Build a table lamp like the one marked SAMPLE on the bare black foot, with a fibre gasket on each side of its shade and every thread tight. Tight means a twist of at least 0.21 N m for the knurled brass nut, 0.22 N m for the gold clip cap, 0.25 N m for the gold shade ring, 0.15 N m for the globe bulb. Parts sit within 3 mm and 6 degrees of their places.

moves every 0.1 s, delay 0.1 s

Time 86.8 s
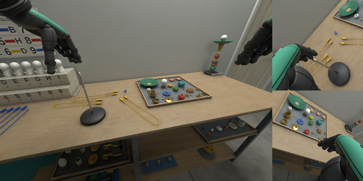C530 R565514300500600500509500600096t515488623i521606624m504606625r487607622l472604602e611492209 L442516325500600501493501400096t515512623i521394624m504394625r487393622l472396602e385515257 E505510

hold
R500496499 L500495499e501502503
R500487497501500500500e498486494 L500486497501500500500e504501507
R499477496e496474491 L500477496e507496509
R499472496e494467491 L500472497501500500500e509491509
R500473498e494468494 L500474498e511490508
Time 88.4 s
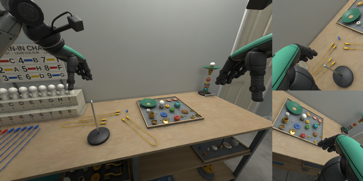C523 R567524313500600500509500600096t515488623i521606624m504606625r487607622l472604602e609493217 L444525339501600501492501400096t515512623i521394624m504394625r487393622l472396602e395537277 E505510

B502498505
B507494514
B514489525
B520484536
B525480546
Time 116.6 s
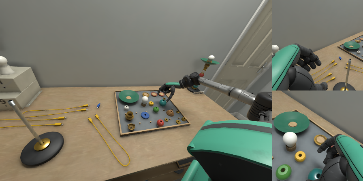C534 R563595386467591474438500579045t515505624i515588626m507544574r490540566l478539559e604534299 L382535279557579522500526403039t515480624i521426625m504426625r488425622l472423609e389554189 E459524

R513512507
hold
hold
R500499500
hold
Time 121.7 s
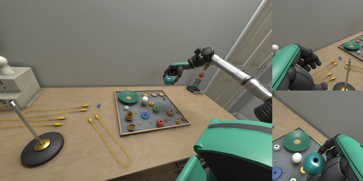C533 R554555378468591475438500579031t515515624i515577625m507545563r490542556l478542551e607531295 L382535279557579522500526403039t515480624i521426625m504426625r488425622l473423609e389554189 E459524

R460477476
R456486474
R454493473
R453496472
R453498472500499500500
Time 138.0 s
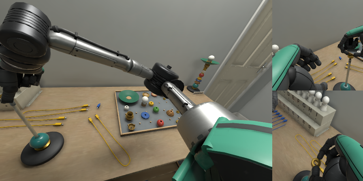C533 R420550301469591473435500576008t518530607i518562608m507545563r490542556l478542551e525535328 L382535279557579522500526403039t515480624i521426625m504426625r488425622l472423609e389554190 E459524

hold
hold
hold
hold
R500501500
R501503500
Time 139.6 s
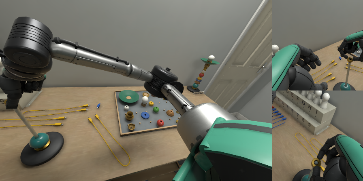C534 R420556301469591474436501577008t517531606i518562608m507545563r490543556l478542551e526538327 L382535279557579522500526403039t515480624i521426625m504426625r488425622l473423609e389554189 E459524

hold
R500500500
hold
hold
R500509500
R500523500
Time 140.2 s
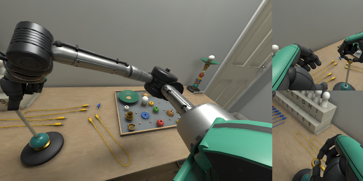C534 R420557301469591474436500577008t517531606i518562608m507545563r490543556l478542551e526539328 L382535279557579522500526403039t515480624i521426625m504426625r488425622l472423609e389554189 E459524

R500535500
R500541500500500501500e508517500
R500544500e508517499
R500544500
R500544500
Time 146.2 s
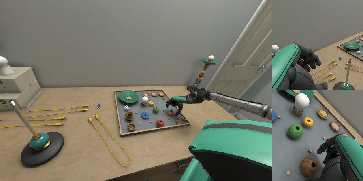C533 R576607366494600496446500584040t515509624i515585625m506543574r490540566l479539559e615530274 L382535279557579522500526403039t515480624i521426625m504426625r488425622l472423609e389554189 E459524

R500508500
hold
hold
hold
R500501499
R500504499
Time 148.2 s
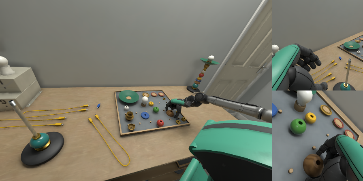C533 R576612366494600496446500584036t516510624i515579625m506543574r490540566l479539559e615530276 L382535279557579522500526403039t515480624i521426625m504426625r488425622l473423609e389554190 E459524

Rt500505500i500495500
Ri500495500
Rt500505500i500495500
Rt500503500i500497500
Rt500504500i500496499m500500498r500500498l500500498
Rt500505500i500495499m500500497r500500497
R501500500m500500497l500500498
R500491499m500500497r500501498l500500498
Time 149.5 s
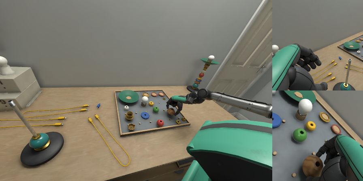C533 R572602361494600497446499584032t515512625i515574625m506543570r490541562l479539556e616526270 L382535279557579522500526403039t515480624i521426625m504426625r488425622l473423609e389554189 E459524

R467500465
R467503465e498485491
R472505470499500501500e498490495
R479506477498500502500e499495498
R489507488496500504500
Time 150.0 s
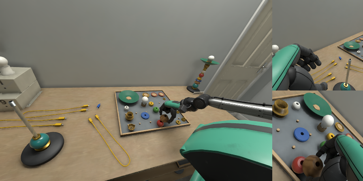C533 R555601344494600497446499584032t515512625i515574625m506543570r490541562l479539556e615517264 L382535279557579522500526403039t515480624i521426625m504426625r488425622l473423609e389554189 E459524

R497507497495499507500
R501506501493499511500
R503504502492500513500
R503503502492500511500
R501503501494500508500
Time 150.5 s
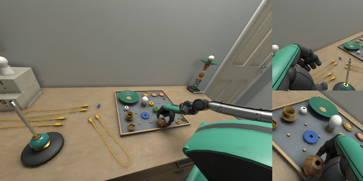C533 R552605341479597487446500584032t515512625i515574625m506543570r490541562l479539556e616523263 L382535279557579522500526403039t515480624i521426625m504426625r488425622l472423609e389554189 E459524

R500502500497500505500
hold
hold
R500488500
R499474500t499509499i501493499m500500499r500500499l500501499
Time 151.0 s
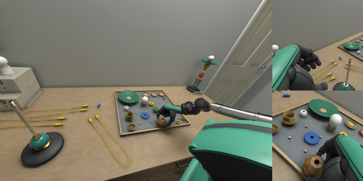C533 R552605341471594482446500584032t515512625i515574625m506543570r490541562l479539556e617528263 L382535279557579522500526403039t515480624i521426625m504426625r488425622l473423609e389554189 E459524

R496460498t500513498i502489498m500500497r500500497l500501498
R493452496500499500500
R491448496t501513499i502488498m500500497r500500497l500501498
R490448496m500500497r500501497l500501498
R486449496i501488498l500501498
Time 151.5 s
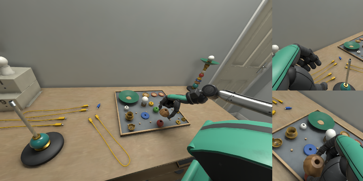C533 R549581340471594482445499584031t515513624i516574625m506544566r490541559l478541554e616522257 L382535279557579522500526403039t515480624i521426625m504426625r488425622l473423609e389554189 E459524

R481451496499499500500
R472457496m500501498r499501498l500500498
R463465496500499500500
R456475497500499500500
R451483497
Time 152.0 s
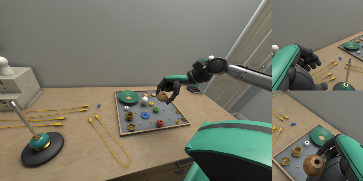C533 R534558338472594482444500583031t515513624i516574625m506544563r490543556l478541551e615517264 L382535279557579522500526403039t515480624i521426625m504426625r488425622l473423609e389554189 E459524

R448491497500499501500
R447495496
R448496494500499501500
R448496493500499500500
R448497491501498500500
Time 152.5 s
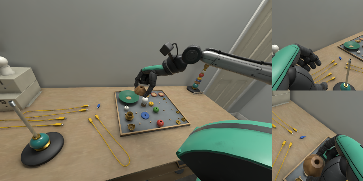C533 R506554336473594480442500581031t515513624i516574625m506545563r490543556l478541551e607517289 L382535279557579522500526403039t515480624i521426625m504426625r488425622l472423609e389554189 E459524

R449496489t502512499
R453496487
R455496487500500501500e446565556
R454496485500499501500
R451494480
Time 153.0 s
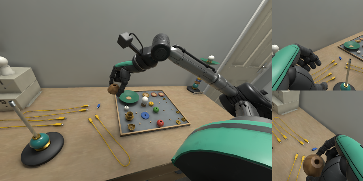C534 R480553329473594479440500580031t516513624i516574625m506545563r490543556l478541551e582544318 L382535279557579521500526403039t515480624i521426625m504426625r488425622l473423609e389554189 E459524

R450496477501498500500
R450496476
R451496476500498500500
R452496475
R453496475500499501500
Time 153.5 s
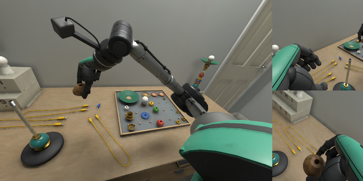C533 R456551319474594479438500579031t516513624i516574625m506545563r490543556l478541551e554551328 L382535279557579522500526403039t515480624i521426625m504426625r488425622l473423609e389554189 E459524

R453496475501499501500
R453496475501498501500
R453496476
R459497479500499501500
R467497483e470491492
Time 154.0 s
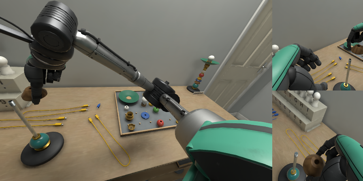C533 R430549306474594479436500577031t516513624i516574625m506545563r490543556l478541551e525549326 L382535279557579522500526403039t515480624i521426625m504426625r488425622l473423609e389554189 E459524

R480498490
hold
hold
hold
hold
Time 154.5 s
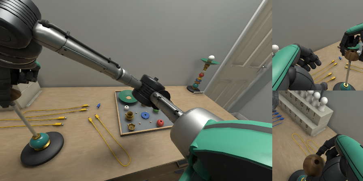C534 R421548301474594479436499577031t516513624i516574625m506545563r490543556l478541551e516546323 L382535279557579522500526403039t515480624i521426625m504426625r488425622l473423609e389554189 E459524

hold
R500500500
R500502500
R500505501
R500506501
R499505501
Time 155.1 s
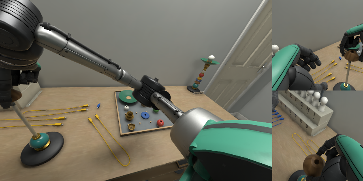C534 R421550301473594479436499577031t516513624i516574625m506545563r490543556l478541551e517547324 L382535279557579522500526403039t515480624i521426625m504426625r488425622l473423609e389554189 E459524

R499505501
R499505500
R500505500
R500505500
R500506500
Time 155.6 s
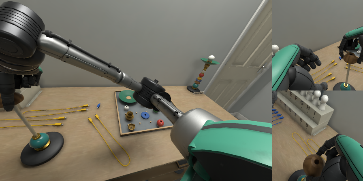C534 R420552301474594479436499577031t516513624i516574625m506545563r490543556l478541551e517549323 L382535279557579522500526403039t515480624i521426625m504426625r488425622l473423609e389554189 E459524

R500506500
R500505500
R501505500
hold
R500501500
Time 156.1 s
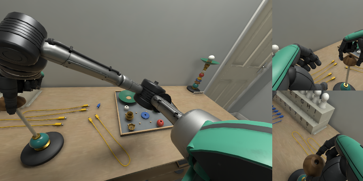C533 R420556302474594479436499577031t516513624i516574625m506545563r490543556l478541551e518550324 L382535279557579522500526403039t515480624i521426625m504426625r488425622l473423609e389554189 E459524

hold
hold
R500513500
R500527500
R500537500
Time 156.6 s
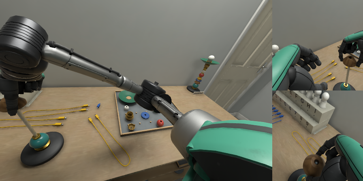C533 R420558302474594479436499577031t516513625i516574625m506545563r490543556l478541551e519552324 L382535279557579522500526403039t515480624i521426625m504426625r488425622l473423609e389554189 E459524

R500540500
R500542500e513518498
R500542501e513516498
R500541501499500500500e511516497
R500539501
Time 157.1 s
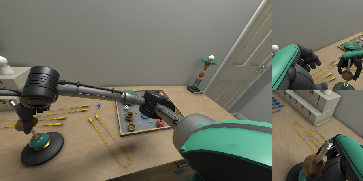C533 R420582302474594479436499577031t516512625i516573625m506545563r490543556l478541551e526563322 L382535279557579522500526403039t515480624i521426625m504426625r488425622l473423609e389554189 E459524

R499531501
R499520500
R500509500
R500503500
hold
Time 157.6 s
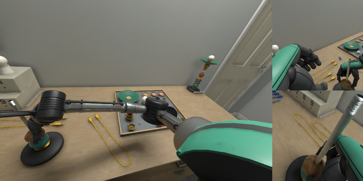C533 R420594302474594478436500576032t516512625i516573625m506545563r490543556l478541551e528567321 L382535279557579522500526403039t515480624i521426625m504426625r488425622l473423609e389554189 E459524

hold
Rt501514498i500491498r500501500
Rt501510499i500496500
Rt500499501i499510502m500500503r500500501l500500501
Rt500490501i500521501m500499507r500498503l501499502
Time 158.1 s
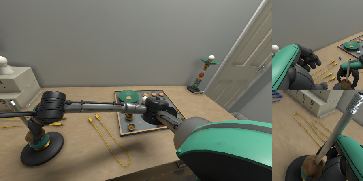C533 R420594302474594478436500576032t516512624i515573625m506545563r490543556l478541551e528567321 L382535279557579522500526403039t515480624i521426625m504426625r488425622l473423609e389554189 E459524

Rt499478499i500530498m500498508r500498507l501498505
Rm500499508r500498508l501498507
Rt500486497m500500505
Rm500501503r500499503
Rr500500502l500500502
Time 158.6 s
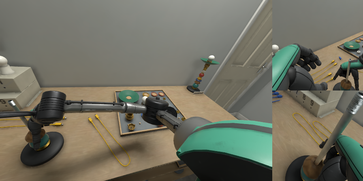C534 R420594302474594478436500577068t515490624i515605624m506543573r490540564l479539558e528567321 L382535279557579522500526403039t515480624i521426625m504426625r488425622l473423609e389554189 E459524

Rt500499500
R505498504t499510502i500495502
R516495513t500516501i500490501
R527494521t500515499i500489501
R537495526500499501500t500510494i500488496e544491508
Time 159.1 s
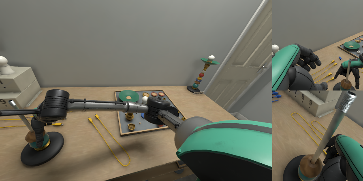C533 R423593304474594478436500576060t515497625i515599625m506544574r490540566l478539560e531567322 L382535279557579522500526403039t515480624i521426625m504426625r488425622l473423609e389554189 E459524

R544498526499498501500t500505495i500490492e553489506
R547502524499497501500t500504494i500494493e557488502
R547506522499497500500t500503500i500497498e558487498
R547506522498497501500t502500499i500500499e557482493
R547505522498497501500t499500499i500500499e556477489
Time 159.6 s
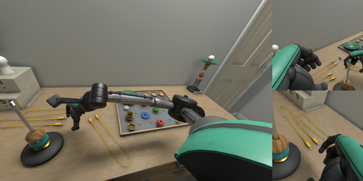C534 R448593318473593476433500574040t515509619i515585619m506544574r490540566l478539560e565559323 L382535279557579522500526403039t515480624i521426625m504426625r488425622l472423609e389554189 E459524

R547506521498497501500t498500498
R547506521498496501500t499500498
R547506521498496501500
R547506522498497501500
R547507521498497501500
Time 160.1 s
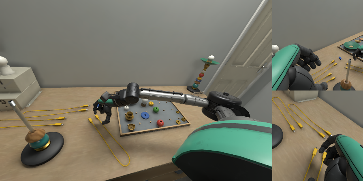C533 R474596329473592471428500570040t515509616i515585617m506544574r490540566l478539560e590543313 L382535279557579522500526403039t515480624i521426625m504426625r488425622l473423609e389554189 E459524

R547507521498496501500
R547506521498496501500
R547505522498497501500
R546505522499497502500
R546506521499496502500e511490484
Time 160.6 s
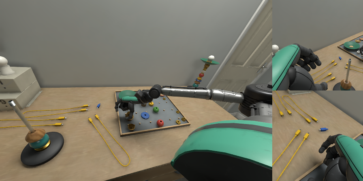C533 R499599341472591468425501566041t515509616i515585617m506544574r490540566l478539560e601527302 L382535279557579522500526403039t515480624i521426625m504426625r488425622l473423609e389554189 E459524

R546507521498496502500
R546508521498496502500
R546510522499497501500
R541512519499497501500
R532513515499497501500
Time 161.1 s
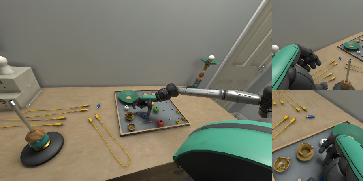C534 R524604353472589464421500562041t515509616i515585617m506544574r490540566l478539560e605527297 L382535279557579522500526403039t515480624i521426625m504426625r488425622l473423609e389554189 E459524

R520511510
R509506504
hold
R500499500500500500500
R500499500
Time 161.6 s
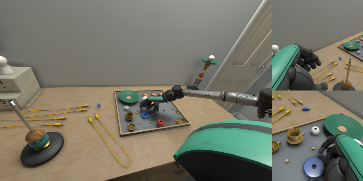C534 R532607356472589463420500560041t515509616i515585617m506544574r490540566l478539560e604528298 L382535279557579522500526403039t515480624i521426625m504426625r488425622l473423609e389554189 E459524

hold
R499503499
R497510497
R497514496
R498513497
